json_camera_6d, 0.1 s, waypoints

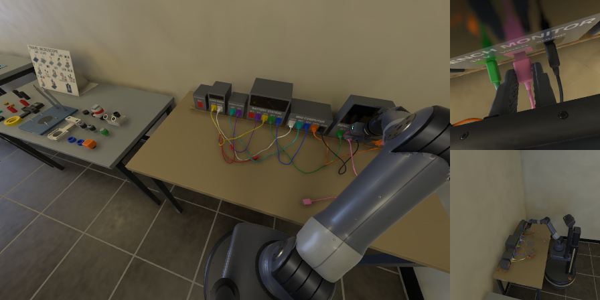R 599 -59 716, 14 19 97, 95 24 -18, 20. Base. Camera 593, 0 -61 -79
{"arm": {"position": [0.599, -0.059, 0.716], "rotation": [0.269, -0.952, 0.143, 0.953, 0.241, -0.185], "gripper": 0.020}, "base": [0.000, 0.000, 0.000]}

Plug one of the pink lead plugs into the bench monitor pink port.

{"arm": {"position": [0.602, -0.067, 0.722], "rotation": [0.257, -0.958, 0.125, 0.955, 0.232, -0.183], "gripper": 0.000}, "base": [0.000, 0.000, 0.000]}
